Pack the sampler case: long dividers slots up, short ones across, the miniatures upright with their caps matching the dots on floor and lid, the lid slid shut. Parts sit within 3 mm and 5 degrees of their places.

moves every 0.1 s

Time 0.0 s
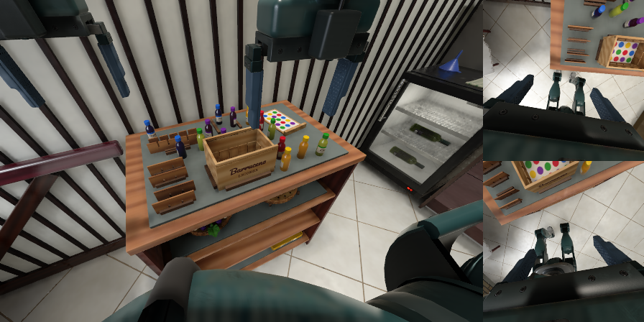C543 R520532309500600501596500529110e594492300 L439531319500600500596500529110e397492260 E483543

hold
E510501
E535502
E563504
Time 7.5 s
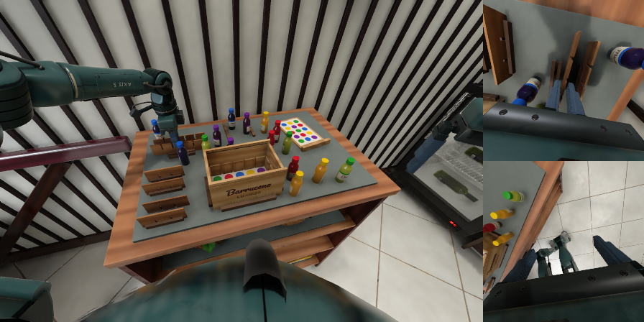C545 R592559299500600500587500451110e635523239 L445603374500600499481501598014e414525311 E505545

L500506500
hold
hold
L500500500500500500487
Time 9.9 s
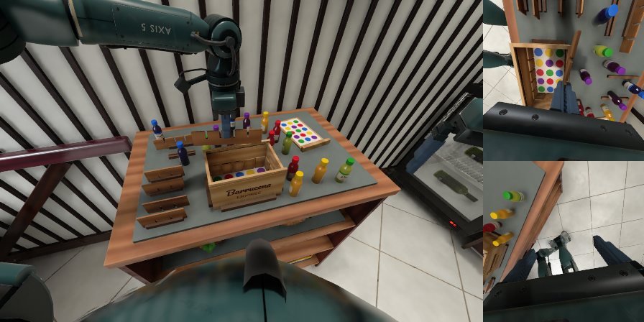C545 R592559299500600500587500451110e634523239 L493572346499600500494500600002e429503308 E505545

L522501487500501499500
L518501490500501500500
L513501492500501500500
L509502494
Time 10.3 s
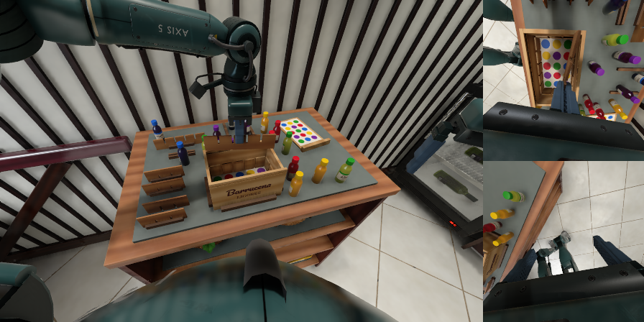C545 R592559299500600500587500451110e634523239 L500573342499600500495500600002e435502309 E505545

L505505497
L501507500500501500500
L500505501
L500502500
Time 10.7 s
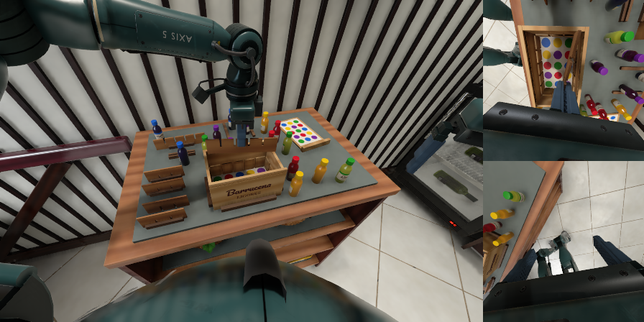C545 R592559299500600500587500451110e635523239 L501575341500600500496500600002e436503309 E505545

hold
hold
L499509500
L499518500500498500500
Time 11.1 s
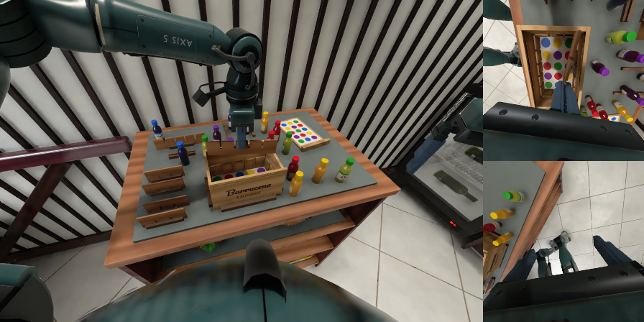C545 R592559299500600500587500451110e635523239 L501578341499600500495500600002e436503310 E505545

L499524500501493499500e502505502
L500525500501487499500
L500521499500487500500
L500517499500489500500
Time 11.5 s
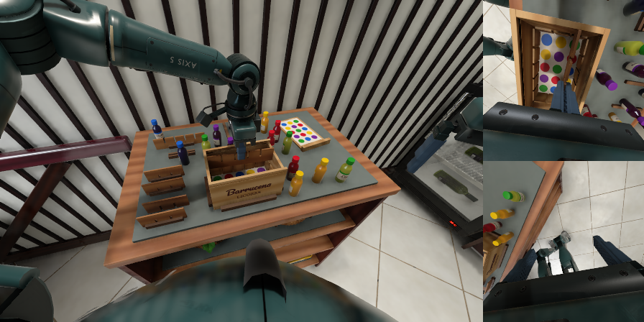C545 R592559299500600500587500451110e635523239 L501587341500600501479499598002e437506311 E505545

L500513500500494500500
L500511500500498500500
L500510501
L500509500
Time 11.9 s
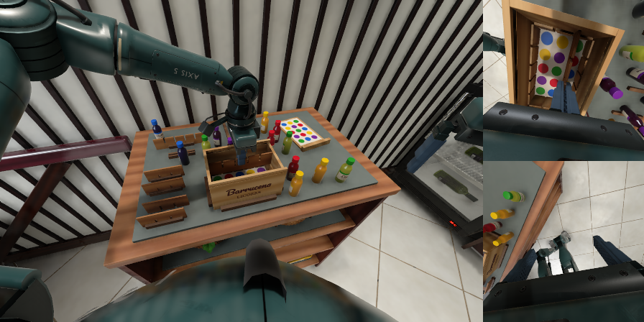C545 R592559299500600500587500451110e635523239 L501592341500600501475499597002e438508312 E505545

L500505500
hold
hold
L500510500
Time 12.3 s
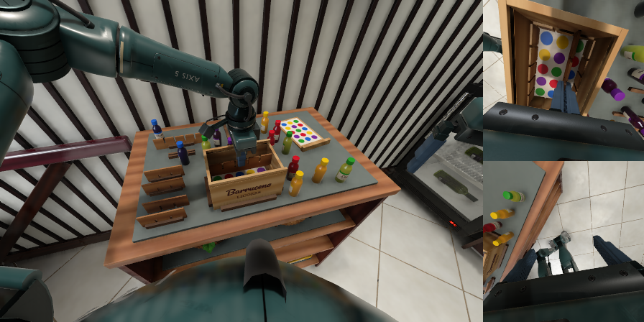C545 R592559299500600500587500451110e635523239 L501593341500600501475499597002e438509312 E505545

L500520500
L500524500499500500500
L500521500
L500513500
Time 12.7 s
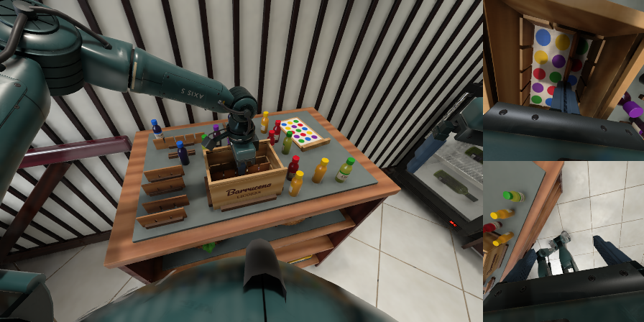C545 R592559299500600500587500451110e635523239 L501603341500600500475500597002e439514314 E505545

L500506500500500500510
hold
hold
hold
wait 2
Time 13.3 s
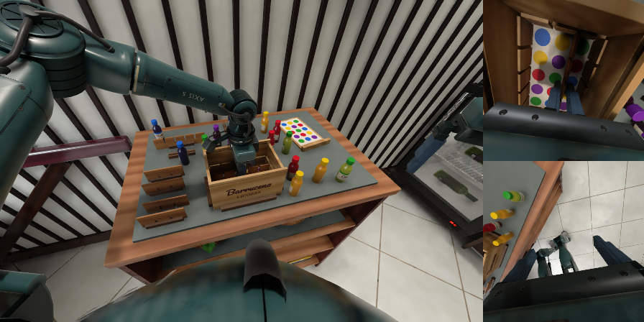C545 R592559299500600500587500451110e635523239 L501603341500600500475500597012e439514314 E505545

L500488500
L500476500
L500462499
L498454501e494475490
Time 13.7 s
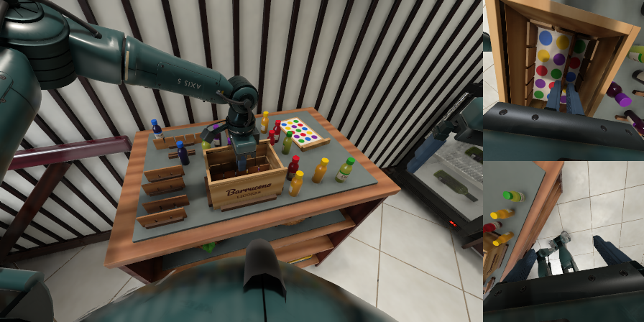C545 R592559299500600500587500451110e635523239 L501594341500600500475500597012e438510313 E505545

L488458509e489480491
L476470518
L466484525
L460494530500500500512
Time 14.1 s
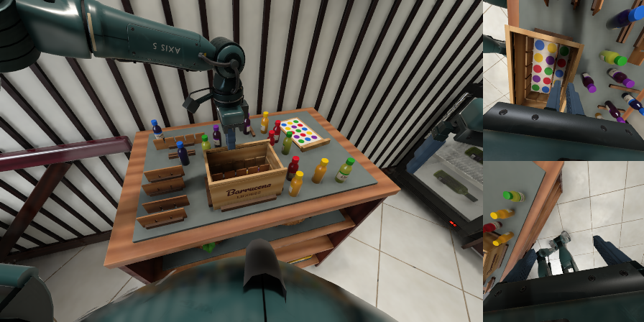C545 R592559299500600500587500451110e635523239 L492580348500600500475500597012e430505310 E505545

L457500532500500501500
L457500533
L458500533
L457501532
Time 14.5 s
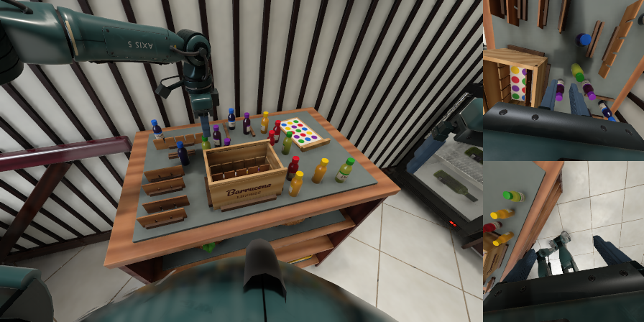C545 R592559299500600500587500451110e635523239 L473580362500600500475500597024e422509309 E505545

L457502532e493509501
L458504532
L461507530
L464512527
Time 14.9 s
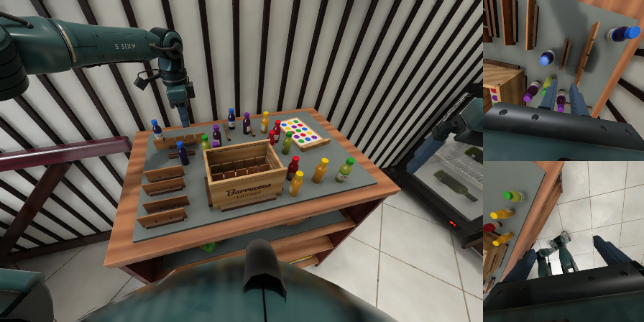C545 R592559299500600500587500451110e635523239 L455582376500600499475501597024e420515311 E505545

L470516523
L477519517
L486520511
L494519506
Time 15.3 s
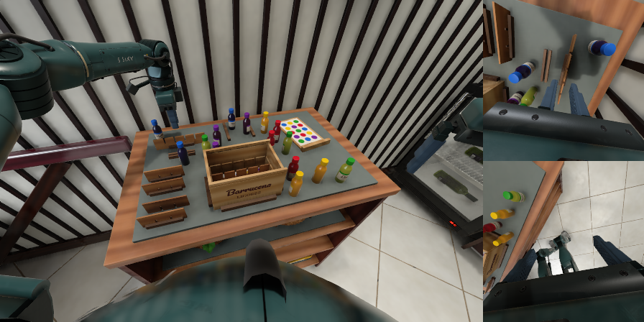C545 R592559299500600500587500451110e635523239 L444590383499600499475501597024e422523313 E505545

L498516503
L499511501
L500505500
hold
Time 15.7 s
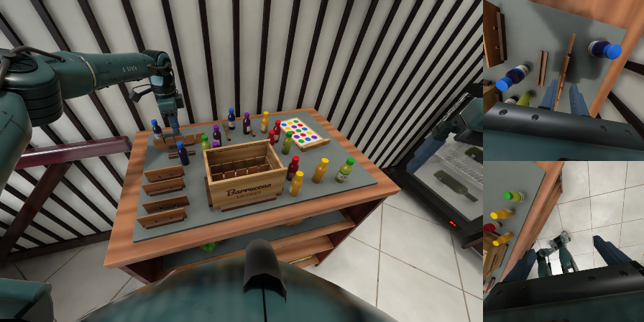C545 R592559299500600500587500451110e635523239 L444595384499600500475500597024e423526314 E505545

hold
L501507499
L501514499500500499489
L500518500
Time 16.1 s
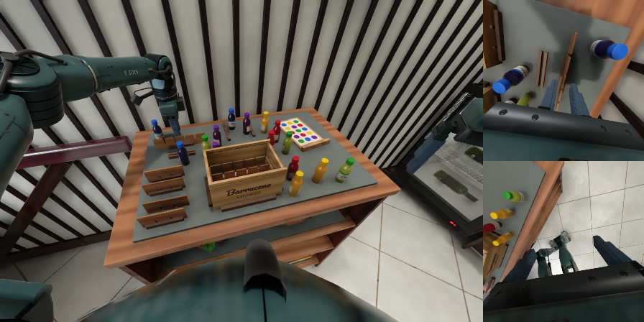C545 R592559299500600500587500451110e635523239 L444598384500600500475500597023e422527314 E505545

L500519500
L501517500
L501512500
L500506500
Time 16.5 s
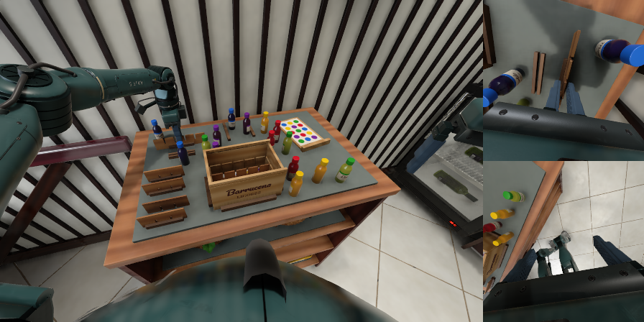C545 R592559299500600500587500451110e635523239 L444605384500600499475501597013e423531315 E505545

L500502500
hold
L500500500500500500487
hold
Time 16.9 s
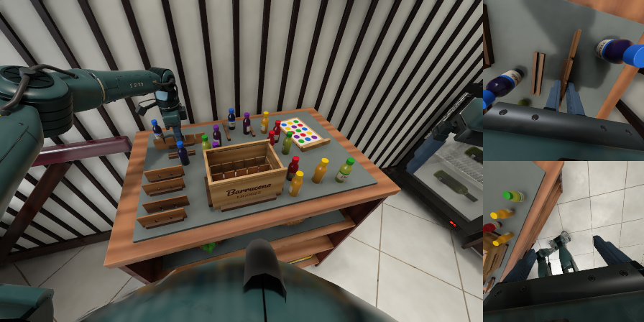C545 R592559299500600500587500451110e635523239 L444605384500600500475500597010e423531315 E505545

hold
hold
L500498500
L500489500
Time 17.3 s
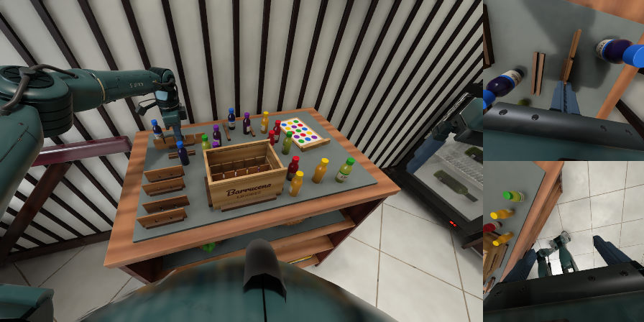C545 R592559299500600500587500451110e635523239 L444605384500600500475500597002e423531314 E505545

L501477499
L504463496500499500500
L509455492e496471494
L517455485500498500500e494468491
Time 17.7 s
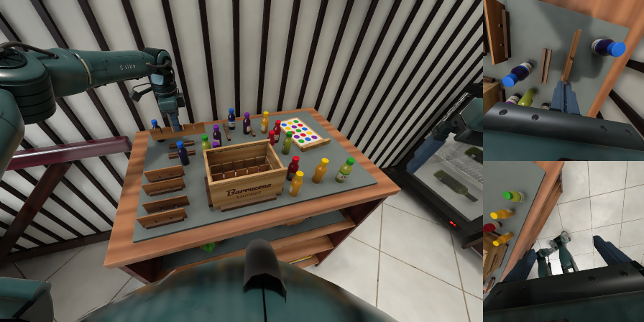C545 R592559299500600500587500451110e635523239 L446591382500600500474500597002e421522313 E505545

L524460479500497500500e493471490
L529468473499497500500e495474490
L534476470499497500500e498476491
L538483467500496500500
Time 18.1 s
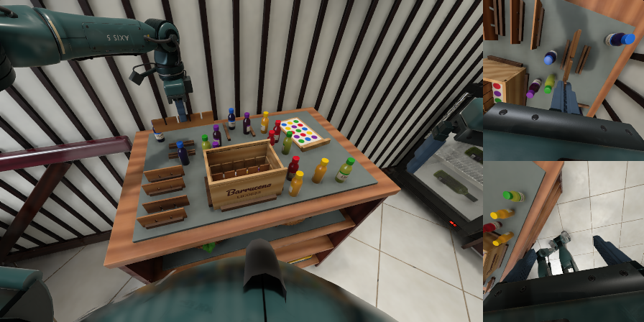C545 R592559299500600500587500451110e635523239 L458576371500600500470500595002e419510308 E505545

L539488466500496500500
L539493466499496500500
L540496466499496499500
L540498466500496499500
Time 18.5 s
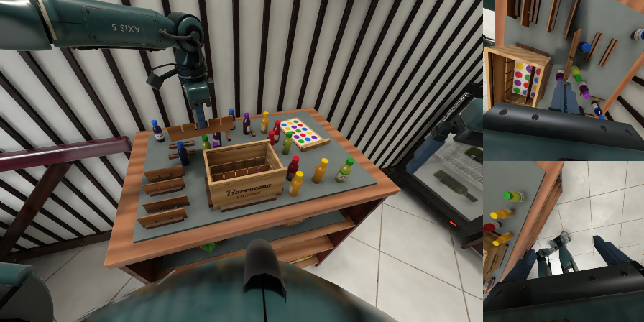C545 R592559299500600500587500451110e635523239 L476572356500600500464500593002e421504306 E505545

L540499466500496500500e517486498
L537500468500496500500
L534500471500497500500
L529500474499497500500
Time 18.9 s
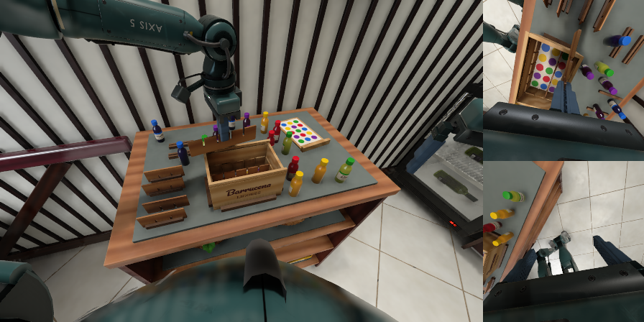C545 R592559299500600500587500451110e635523239 L492572342500600501459499591002e429499306 E505545

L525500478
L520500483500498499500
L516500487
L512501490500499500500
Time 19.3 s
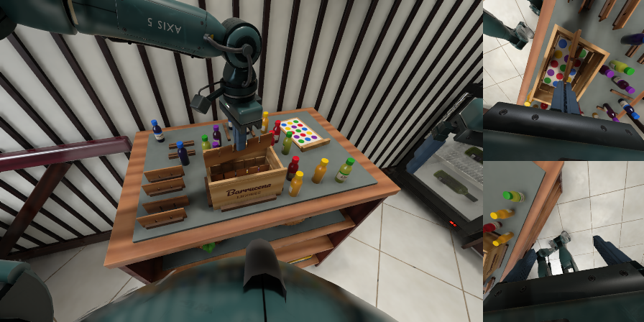C545 R592559299500600500587500451110e634523239 L500572335500600500456500590002e434497306 E505545

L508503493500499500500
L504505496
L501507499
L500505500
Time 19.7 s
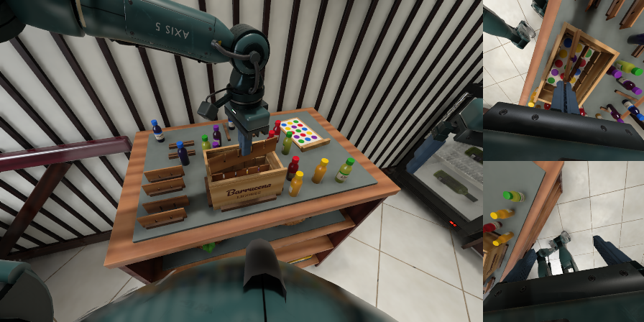C545 R592559299500600500587500451110e635523239 L503574332500600500455500589002e436497306 E505545

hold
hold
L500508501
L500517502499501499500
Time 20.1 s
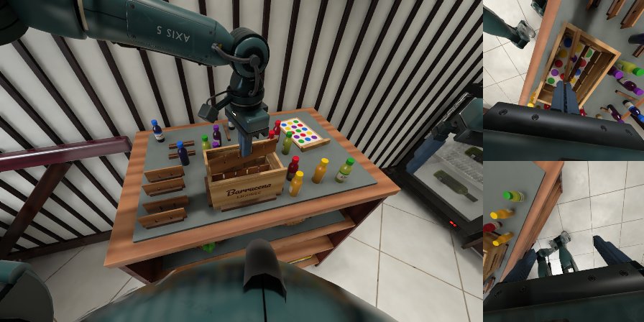C545 R592559299500600500587500451110e635523239 L503576332500600500455500589002e436498307 E505545

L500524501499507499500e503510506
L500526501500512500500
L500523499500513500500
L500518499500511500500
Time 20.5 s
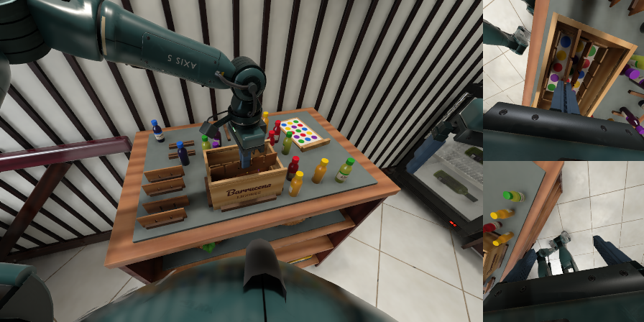C545 R592559299500600500587500451110e635523239 L503586332501600499469501595002e437503310 E505545

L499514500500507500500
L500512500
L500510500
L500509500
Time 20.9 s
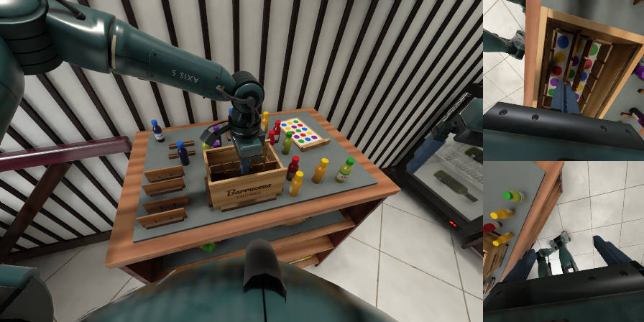C545 R592559299500600500587500451110e635523239 L503591332501600499475501597002e438506311 E505545

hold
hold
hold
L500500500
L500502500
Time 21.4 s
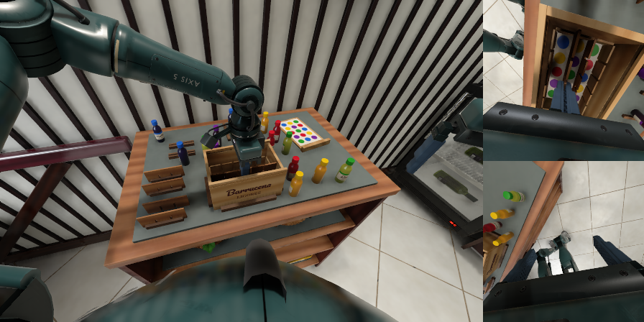C545 R592559299500600500587500451110e635523239 L503593332501600499475501597002e438507311 E505545

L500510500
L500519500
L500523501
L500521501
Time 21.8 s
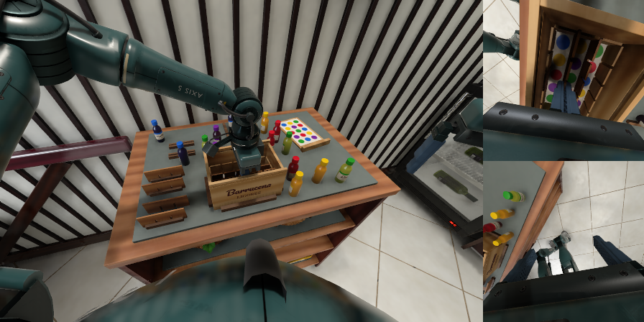C545 R592559299500600500587500451110e635523239 L503600332501600499475501597002e439510313 E505545

L500513501
L500506500500500500510
hold
hold
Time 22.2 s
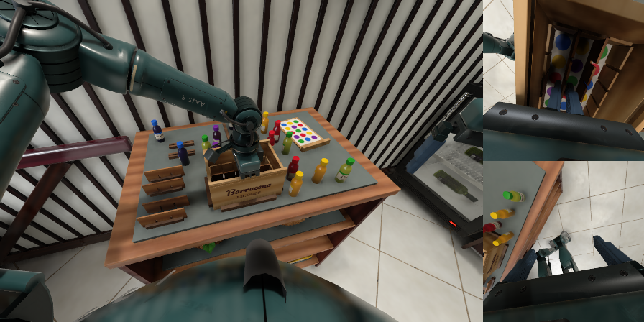C545 R592559299500600500587500451110e635523239 L503604332501600499475501597012e440512314 E505545

hold
hold
hold
L500488500
L500475500
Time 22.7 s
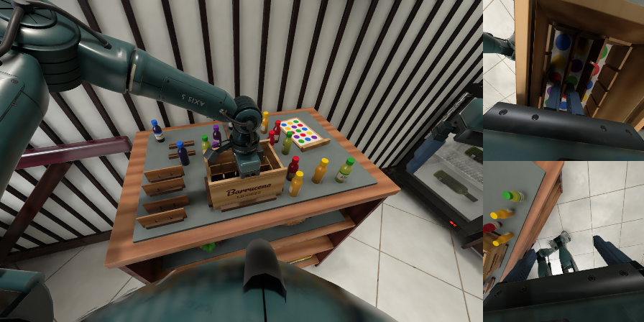C545 R592559299500600500587500451110e635523239 L503602332501600499475501597012e440511313 E505545

L500460500
L497452500e490475488
L483458502
L468472505
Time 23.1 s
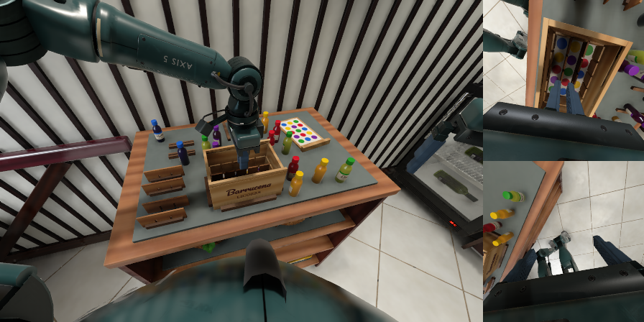C545 R592559299500600500587500451110e634523240 L500584333501600499475501597012e434502309 E505545

L455486508500500500500
L448495510500500501512
L446500510e458502485
L445501510e460503483
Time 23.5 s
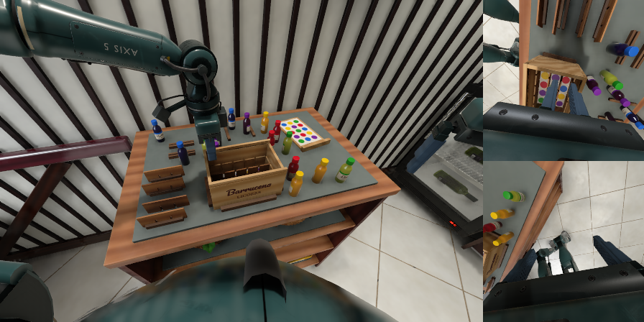C545 R592559299500600500587500451110e635523239 L479580337500600499475501597024e416502303 E505545

L445501509e461506482
L446503509e461515483
L449506509e464521484
L453510509e470520485
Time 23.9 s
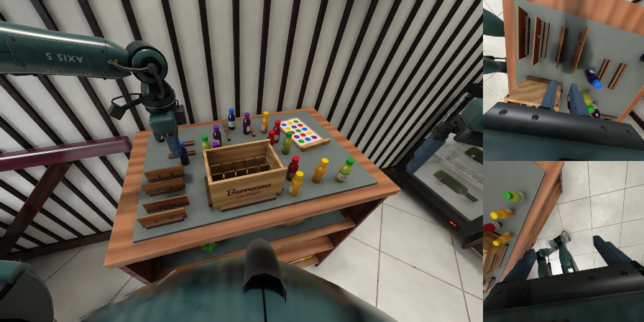C545 R592559299500600500587500451110e635523239 L456581341501600499475501597024e399508296 E505545

L461515507e476522489
L469520505501500501500e482520492
L480522504e490514496
L490521502
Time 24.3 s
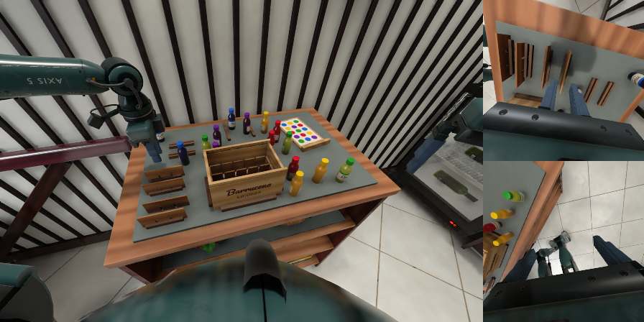C545 R592559299500600500587500451110e635523239 L442589343500600500475500597024e391516292 E505545

L497517501
L500512500
hold
L500501500
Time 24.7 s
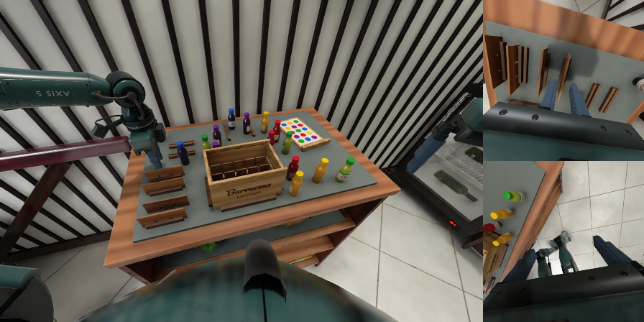C545 R592559299500600500587500451110e635523239 L441595343500600500475500597024e391518292 E505545

hold
hold
L501507500
L502514500500500500489
L501518500
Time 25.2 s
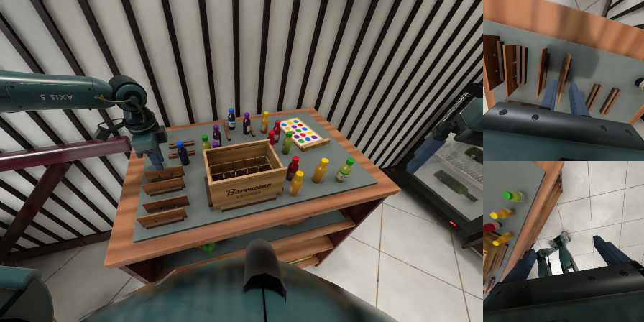C545 R592559299500600500587500451110e635523239 L441598343500600500475500597020e391519293 E505545

L501519500
L500517500e499514503
L500513500e498514502
L500507500
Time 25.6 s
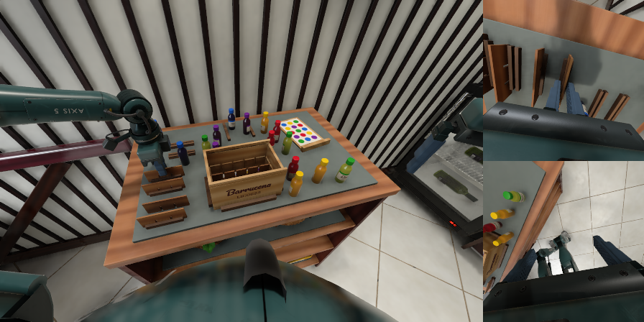C545 R592559299500600500587500451110e635523239 L442604343500600500475500597013e391524295 E505545

hold
hold
L500500500500500500487
hold
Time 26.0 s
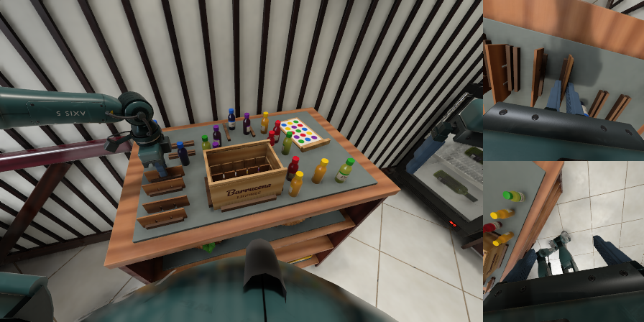C545 R592559299500600500587500451110e635523239 L442605343500600500475500597007e391524295 E505545

hold
hold
L500498500
L500488499
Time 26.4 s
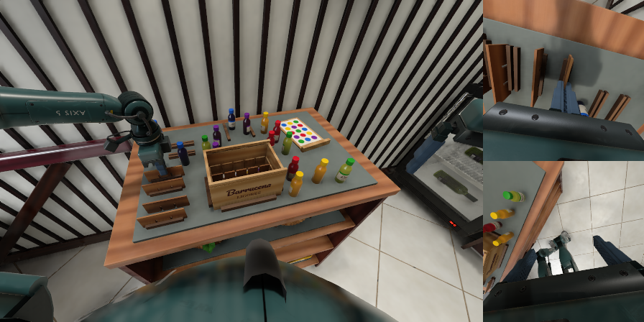C545 R592559299500600500587500451110e635523239 L442605343500600500475500597002e391524295 E505545

L500476499
L503461500500502500500
L507451500499504500500
L515449499499507500500e507480500
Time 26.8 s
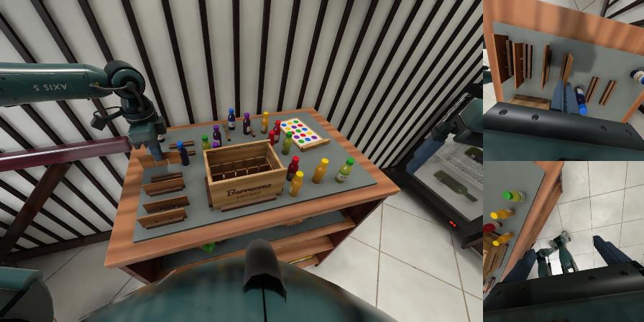C545 R592559299500600500587500451110e635523239 L443590343500600500478500597002e390519293 E505545

L523453498500511500500e513478504
L531464499500515500500
L536477499500518500500
L538488499500519500500
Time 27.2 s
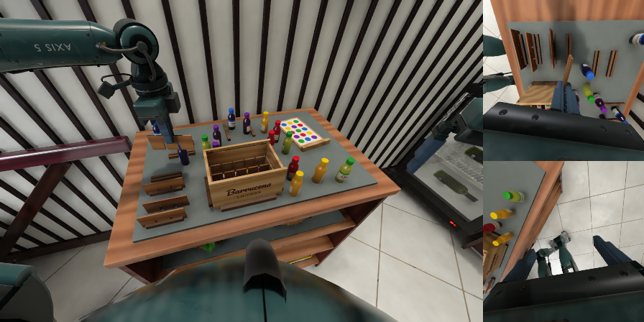C545 R592559299500600500587500451110e635523239 L458573343500600500503500600002e397511296 E505545

L538495499500518500500
L538499499500518500500
L538501498500519500500e527496515
L538500499500519500500e528496514
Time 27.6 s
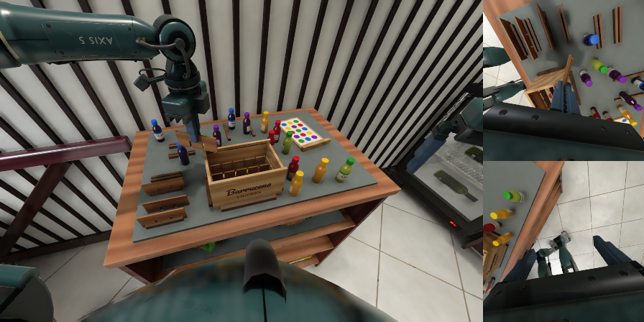C545 R592559299501600500587500451110e635523239 L474572342499600500531501595002e409509303 E505545

L538500499500519500500e529498514
L538500499500518499500e529500513
L537500499500518499500
L537500498500519500500
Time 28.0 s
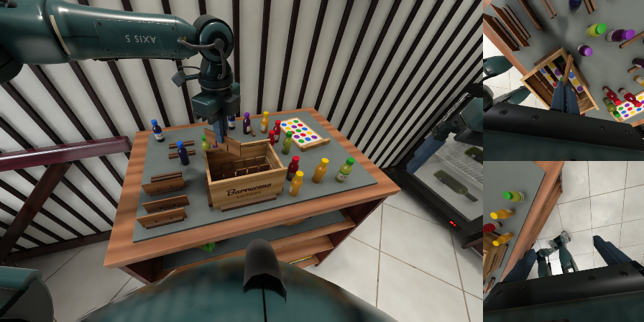C545 R592559299501600500587500451110e635523239 L491572342499600500556501583002e422509309 E505545

L537500498500519500500
L536500499501517500500
L533500499501516500500
L528501499500514500500
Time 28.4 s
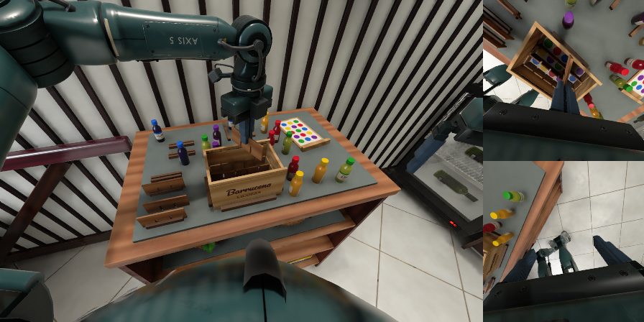C545 R592559299501600500587500451110e635523239 L506572341499600500576501566002e436511313 E505545

L524500499500512499500
L519500500500510499500
L515500500500508500500
L512501499500505500500
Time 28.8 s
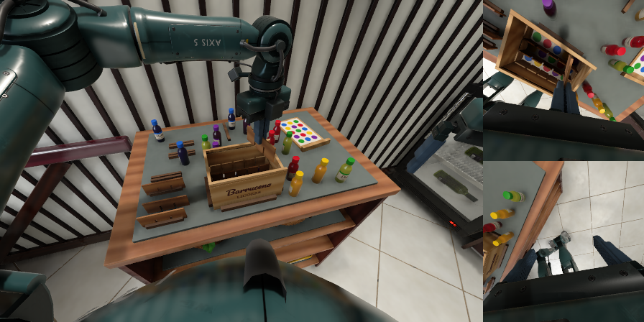C545 R592559299500600500587500451110e635523239 L514572341499600500584501554002e444512314 E505545

L509502499500504500500
L504505500
L501507501
L500506500
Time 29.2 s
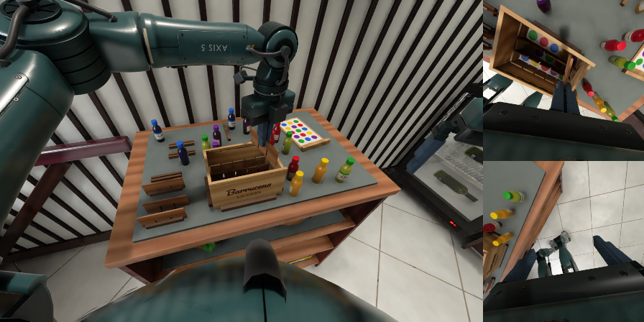C545 R592559299500600500587500451110e635523239 L516574341499600500585501552002e446513314 E505545

hold
hold
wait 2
L500508500e499501500
L500517500500501499500e499506502
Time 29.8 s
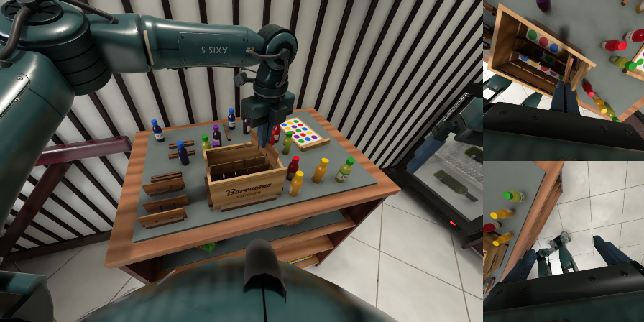C545 R592559299500600500587500451110e635523239 L516576341499600500585500552002e446514314 E505545

L500521500500507499500e498510503
L500520500500513499500e499510503
L500518500500515500500
L499516500501514500500
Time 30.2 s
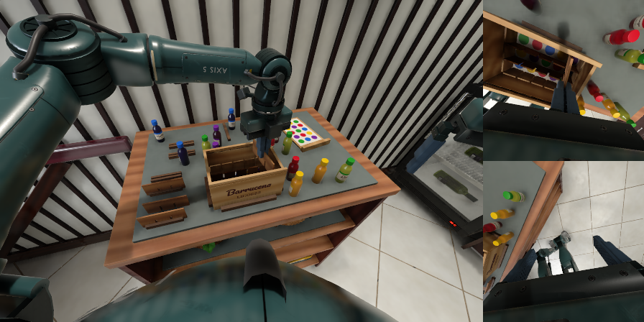C545 R592559299500600500587500451110e635523239 L516585341500600500592500538002e446518316 E505545

L500513500500512500500
L500510500500509500500
L500509500
L500509500500501500500
